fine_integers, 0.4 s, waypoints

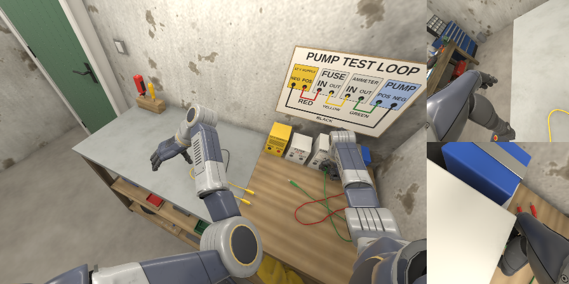R 522 -544 31, 27 23 -94, -47 -81 -34, 0, tips 18 36 105, 18 57 108, 7 45 63, -10 43 55, -22 42 50. L 498 113 196, 1 -1 -100, -3 -100 1, 96, tips 15 12 123, 21 -106 124, 4 -106 125, -13 -107 122, -28 -104 102. Base. Camera 113 -7 687, 70 -4 -72, -6 -100 0
52238,-54352,3100,-27220,7643,-2903,0,1793,3619,10540,1845,5723,10761,662,4457,6286,-1002,4323,5544,-2203,4202,5040,49790,11333,19628,31357,-456,92,9600,1502,1203,12307,2112,-10570,12422,395,-10624,12529,-1256,-10690,12155,-2814,-10440,10220,0,0,0

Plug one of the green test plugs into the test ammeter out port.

53469,-54758,3361,-27234,7573,-2955,0,1929,5527,9247,2358,3701,9225,660,4458,6278,-1015,4349,5534,-2166,4202,5033,49841,11322,19598,31350,-457,94,9600,1501,1203,12307,2112,-10570,12422,395,-10624,12529,-1256,-10690,12155,-2814,-10440,10220,5,1,1
